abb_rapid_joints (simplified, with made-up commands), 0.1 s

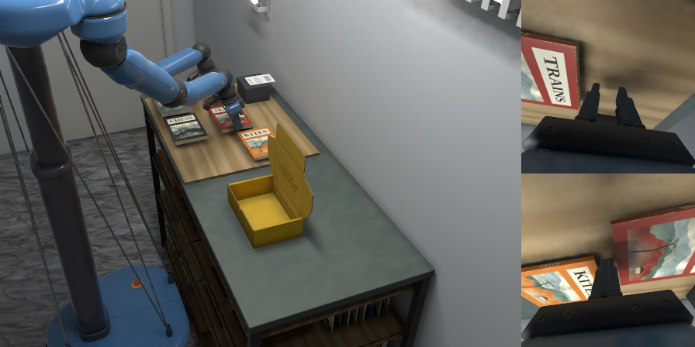R joints -42 40 41 -11 -70 44, 562 163 52, 26 0 -97, -1 100 0, 0. L joints 25 17 78 7 -81 -25, 558 412 51, 26 0 -96, -1 100 0, 29. Torso joints 845. Base. Camera -40 -1600 1189, 30 75 -59, 93 -36 1
T_ROB_R: MoveAbsJ [-41.7,40.0,40.7,-10.7,-69.7,44.0], v10, fine, tool0;
T_ROB_R: g_MoveTo 0.0;
T_ROB_L: MoveAbsJ [25.1,17.5,77.8,6.6,-81.5,-24.8], v10, fine, tool0;
T_ROB_L: g_MoveTo 29.4;
Set_torso [845.0];
Set_base [0.0,0.0,0.0];

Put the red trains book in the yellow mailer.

T_ROB_R: MoveAbsJ [-42.1,43.4,32.9,-10.2,-66.2,44.9], v400, fine, tool0;
T_ROB_R: g_MoveTo 24.0;
T_ROB_L: MoveAbsJ [24.9,18.1,75.6,6.0,-80.9,-24.7], v100, fine, tool0;
Set_base [0.1,0.1,0.0];
